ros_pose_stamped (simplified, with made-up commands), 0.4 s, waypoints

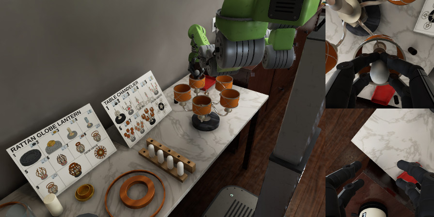R 335 -560 346, -1 1 -100, 70 71 0, 60, tips 19 -38 147, 18 38 147, -18 38 146, -18 -38 147. L 505 -232 262, -2 1 -100, 95 31 -1, 0, tips 19 6 145, 18 -7 146, -18 -9 145, -18 8 147. Base. Camera -182 807 923, 56 -59 -58, -76 -65 -8
right_pose: {position: {x: 0.3354, y: -0.5602, z: 0.3458}, orientation: {x: -0.379, y: -0.926, z: -0.001, w: 0.004}}
right_gripper: {position: 0.0599}
right_thumb: {thumb_x: 0.0188, thumb_y: -0.0380, thumb_z: 0.1465}
right_index: {index_x: 0.0184, index_y: 0.0379, index_z: 0.1465}
right_middle: {middle_x: -0.0184, middle_y: 0.0378, middle_z: 0.1464}
right_ring: {ring_x: -0.0184, ring_y: -0.0376, ring_z: 0.1468}
left_pose: {position: {x: 0.5047, y: -0.2325, z: 0.2625}, orientation: {x: -0.589, y: -0.808, z: 0.001, w: 0.010}}
left_gripper: {position: 0.0000}
left_thumb: {thumb_x: 0.0190, thumb_y: 0.0064, thumb_z: 0.1453}
left_index: {index_x: 0.0184, index_y: -0.0071, index_z: 0.1461}
left_middle: {middle_x: -0.0184, middle_y: -0.0086, middle_z: 0.1454}
left_ring: {ring_x: -0.0184, ring_y: 0.0078, ring_z: 0.1467}
base: {forward: 0.0000, left: 0.0000, turn_left: 0.000}

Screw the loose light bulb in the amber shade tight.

right_pose: {position: {x: 0.3353, y: -0.5602, z: 0.3458}, orientation: {x: -0.379, y: -0.926, z: -0.001, w: 0.004}}
right_gripper: {position: 0.0603}
right_index: {index_x: 0.0184, index_y: 0.0384, index_z: 0.1463}
right_middle: {middle_x: -0.0184, middle_y: 0.0377, middle_z: 0.1462}
right_ring: {ring_x: -0.0184, ring_y: -0.0380, ring_z: 0.1469}
left_pose: {position: {x: 0.5046, y: -0.2324, z: 0.2624}, orientation: {x: -0.890, y: -0.456, z: 0.006, w: 0.007}}
left_gripper: {position: 0.0003}
left_thumb: {thumb_x: 0.0184, thumb_y: 0.0018, thumb_z: 0.1430}
left_index: {index_x: 0.0184, index_y: 0.0043, index_z: 0.1409}
left_middle: {middle_x: -0.0184, middle_y: 0.0021, middle_z: 0.1406}
left_ring: {ring_x: -0.0184, ring_y: -0.0070, ring_z: 0.1397}
base: {forward: -0.0001, left: -0.0001, turn_left: 0.000}
